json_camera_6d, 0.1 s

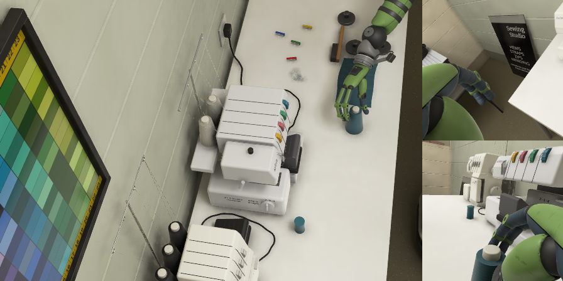R 464 -85 2026, 10 94 32, -81 27 -53, 77, tips 15 -4 144, 23 88 144, 6 88 144. L 541 180 1351, 13 55 82, 65 -67 35, 118, tips 15 27 141, 23 -110 144, 6 -110 144. Camera 1751, -13 -55 -82
{"right": {"position": [0.464, -0.085, 2.026], "rotation": [0.583, 0.208, -0.786, -0.806, 0.269, -0.527], "gripper": 0.077, "thumb": [0.015, -0.004, 0.144], "index": [0.023, 0.088, 0.144], "middle": [0.006, 0.088, 0.144]}, "left": {"position": [0.541, 0.180, 1.351], "rotation": [-0.748, -0.489, 0.450, 0.651, -0.675, 0.348], "gripper": 0.118, "thumb": [0.015, 0.027, 0.141], "index": [0.023, -0.110, 0.144], "middle": [0.006, -0.110, 0.144]}}

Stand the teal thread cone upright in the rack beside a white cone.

{"right": {"position": [0.466, -0.081, 2.029], "rotation": [0.583, 0.209, -0.785, -0.806, 0.269, -0.527], "gripper": 0.077, "thumb": [0.015, -0.005, 0.144], "index": [0.023, 0.088, 0.144], "middle": [0.006, 0.088, 0.144]}, "left": {"position": [0.541, 0.179, 1.351], "rotation": [-0.748, -0.489, 0.449, 0.650, -0.675, 0.349], "gripper": 0.118, "thumb": [0.015, 0.027, 0.141], "index": [0.023, -0.110, 0.144], "middle": [0.006, -0.110, 0.144]}}
